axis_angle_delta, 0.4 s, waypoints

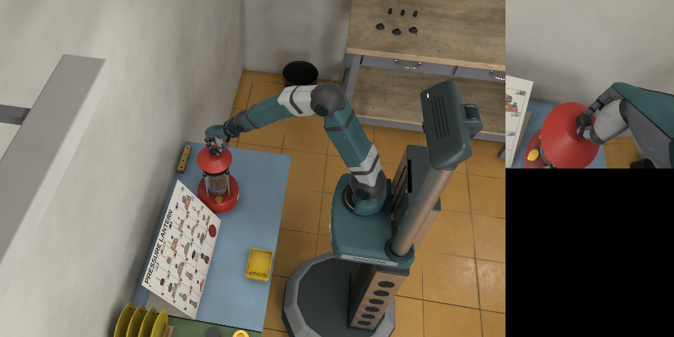R 609 -155 323, 9 15 -98, 86 -52 0, 12, tips 15 27 124, 16 65 125, 7 45 62. Base. Camera 280 920 1763, 10 -57 -81, -99 -16 0

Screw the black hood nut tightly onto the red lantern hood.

position: 0.1 0.1 0.0; rotation: 0.53 -0.36 -0.77 4.6; gripper: 0.0; thumb: 0.3 1.6 -0.5; index: 0.2 -1.7 -0.6; middle: 0.0 0.0 0.0
base: 0.0 0.0 0.0
